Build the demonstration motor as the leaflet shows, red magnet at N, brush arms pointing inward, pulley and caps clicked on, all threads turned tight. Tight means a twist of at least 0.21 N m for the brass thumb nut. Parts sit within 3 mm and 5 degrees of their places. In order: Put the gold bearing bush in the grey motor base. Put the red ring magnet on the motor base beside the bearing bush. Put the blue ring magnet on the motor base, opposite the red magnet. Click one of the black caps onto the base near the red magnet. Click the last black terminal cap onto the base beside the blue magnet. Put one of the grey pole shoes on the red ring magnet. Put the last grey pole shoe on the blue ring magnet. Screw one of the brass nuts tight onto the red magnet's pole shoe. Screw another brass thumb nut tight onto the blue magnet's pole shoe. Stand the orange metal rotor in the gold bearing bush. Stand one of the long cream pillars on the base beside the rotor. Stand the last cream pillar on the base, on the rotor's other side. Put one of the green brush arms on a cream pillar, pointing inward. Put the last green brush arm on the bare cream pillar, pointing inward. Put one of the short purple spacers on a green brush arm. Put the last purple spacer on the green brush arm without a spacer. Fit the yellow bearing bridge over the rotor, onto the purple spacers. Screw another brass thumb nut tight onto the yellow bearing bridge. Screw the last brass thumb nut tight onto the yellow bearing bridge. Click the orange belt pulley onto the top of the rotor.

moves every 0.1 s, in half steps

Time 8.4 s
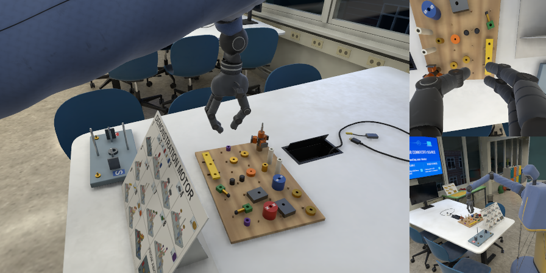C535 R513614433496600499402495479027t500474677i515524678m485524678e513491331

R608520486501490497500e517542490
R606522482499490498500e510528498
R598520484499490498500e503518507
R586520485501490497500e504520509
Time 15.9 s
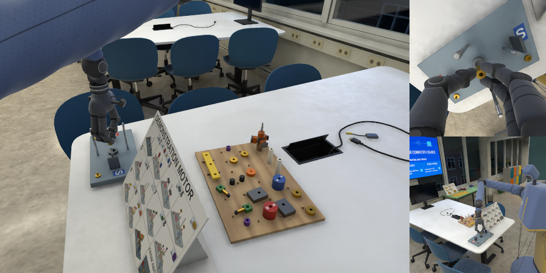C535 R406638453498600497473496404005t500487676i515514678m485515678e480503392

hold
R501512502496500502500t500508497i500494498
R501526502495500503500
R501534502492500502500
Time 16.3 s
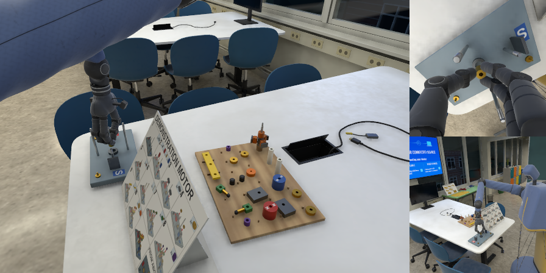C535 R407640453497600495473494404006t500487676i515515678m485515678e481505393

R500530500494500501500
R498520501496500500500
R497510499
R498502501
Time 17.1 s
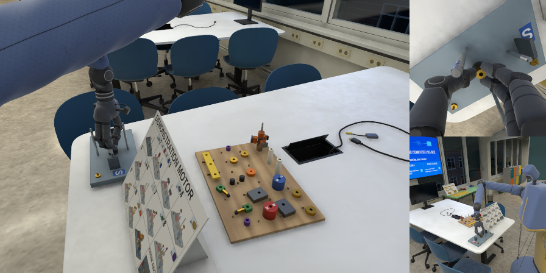C535 R407646453497600491473491404006t500487676i515515678m485515678e480509395

R494498496
R493498499
R495498503
R499498503
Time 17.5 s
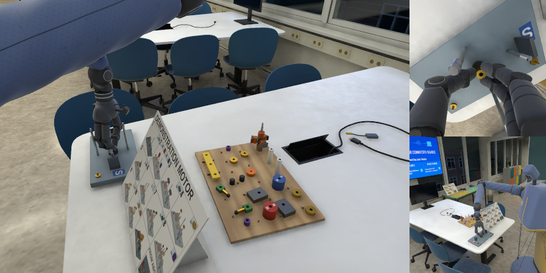C535 R407646453497600491473491404006t500487676i515515678m485515678e479509396

R501498502
R500500500
R498502496
hold
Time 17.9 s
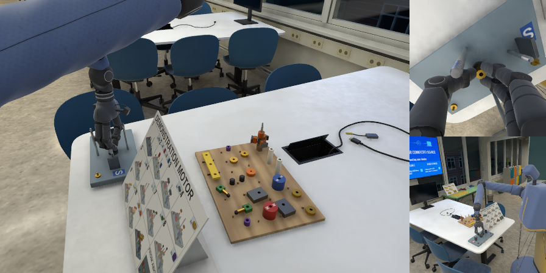C535 R407646453497600491473491404006t500487676i515515678m485515678e480510396

R497498499
hold
hold
R497502499
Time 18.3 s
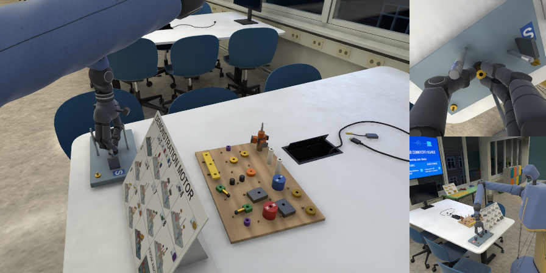C535 R407646453497600491473491404006t500487676i515515678m485515678e480510396

R497506499501500502500
R497506499t500503498i500497499m500497499
Rt500494500i500504500m500504500
Rt500488500i500509500m500508500
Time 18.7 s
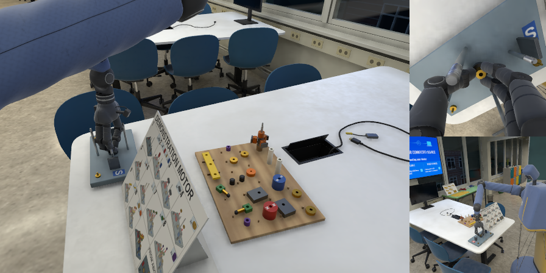C535 R407648453496600492473491404008t500485676i515515678m485516678e480511395

Rt500488500i500510500m500509500
Ri500508500m500508500
Rt500497500i500503500m500503500
hold
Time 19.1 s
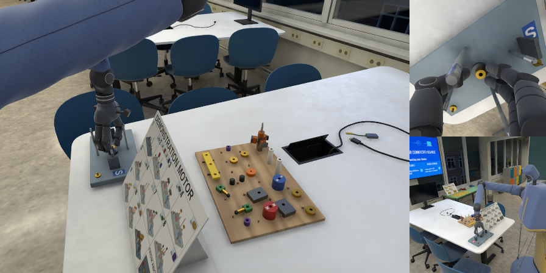C535 R407648453496600492473491404029t500474676i515525678m485525678e480511395

hold
R497478499e498484496
R497456499
R497432499
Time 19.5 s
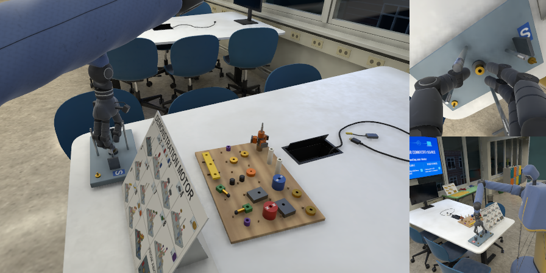C535 R407642453496600492473491404029t500474676i515525678m485525678e480507394

R499416498
R505398502e505436472
R515392504500498500500e503432468
R541402508e512440459
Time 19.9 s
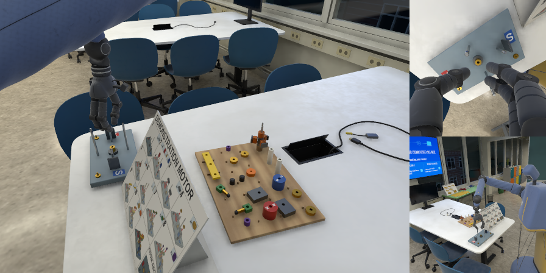C535 R410622454496600492474492404029t500474676i515525678m485525678e481494388

R569420510499496498500
R595438509501496497500
R606458506t500495500i500505500m500505500
R613474501502498499500t500489500i500511500m500511500
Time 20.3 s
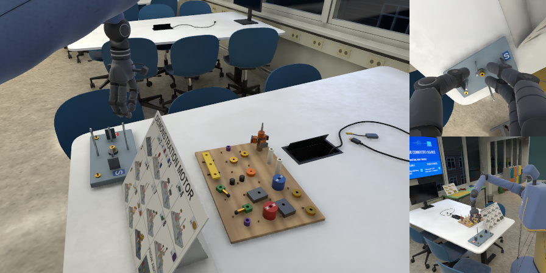C535 R430611456497600493476493403033t500471676i515527678m485527678e487487377

R615484496502496499500e537492446
R613492488
R611498482501496497500
R613504477
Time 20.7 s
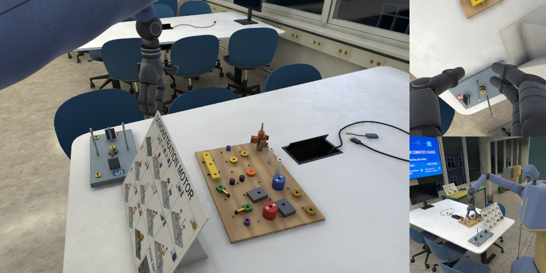C535 R454610453497600494479493403050t500463676i515536678m485536678e495486365

R611508473501498497500e534508449
R609512465501498497500e534508445
R605514461501496497500e534512445
R602516453501496497500e535518442
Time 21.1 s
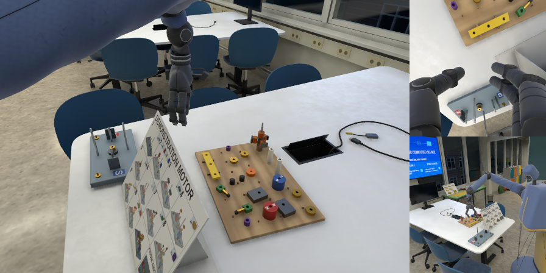C535 R477613446497600494481494402050t500463676i515536678m485536678e503487353

R600518450e534518440
R598520444501498497500e534520436
R594522441501496497500e534520434
R591524434501496497500e533524432
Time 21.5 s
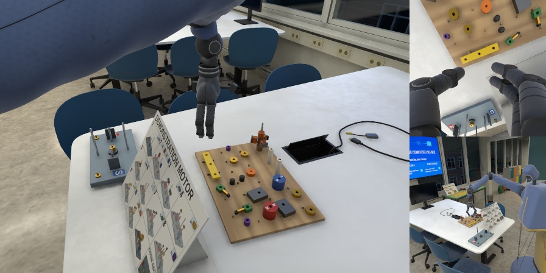C535 R498618434498600495483495402050t500463676i515536678m485536678e510491339

R585524430e530522431
R582526425501498497500e530528427
R578526425e536552420
R575528419501496497500
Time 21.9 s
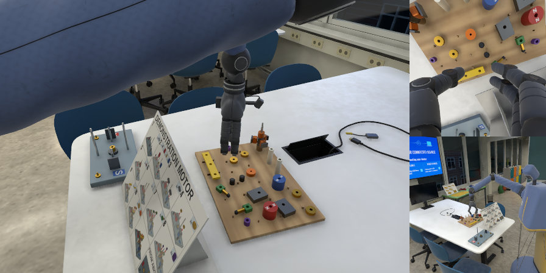C535 R515624418498600496484496401051t500463676i515536678m485536678e517497322

R574530413
R567528410501496497500
R559528409
R556530406502498499500
